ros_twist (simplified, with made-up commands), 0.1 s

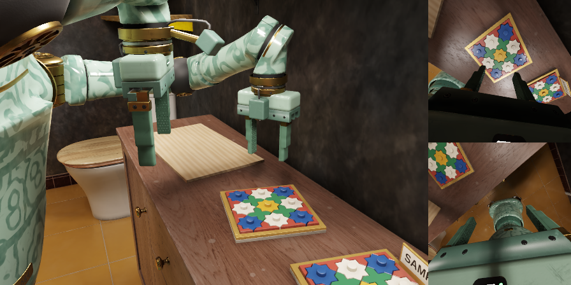R 412 3 1000, 0 0 -100, 0 -100 0, 110. L 590 191 904, 2 0 -100, 82 -57 1, 60. Base. Camera 515 -450 1169, -5 93 -36, 100 4 -3

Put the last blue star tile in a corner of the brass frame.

right_twist: {linear: {x: 0.000, y: 0.000, z: 0.000}, angular: {x: 0.00, y: 0.00, z: 0.00}}
right_gripper: {position: 0.110}
left_twist: {linear: {x: -0.196, y: 0.104, z: 0.032}, angular: {x: 0.00, y: 0.00, z: 0.00}}
left_gripper: {position: 0.060}
cmd_vel: {linear: {x: 0.000, y: 0.000}, angular: {z: 0.00}}
